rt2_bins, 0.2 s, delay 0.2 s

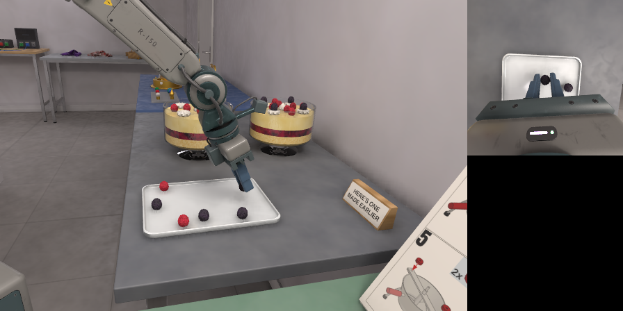R 516 -348 55, 32 -26 -91, -63 -78 0, 20. Base. Camera -53 -604 360, 83 42 -37, 46 -89 4

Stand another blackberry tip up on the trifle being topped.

0 149 148 150 126 127 127 212 128 128 128
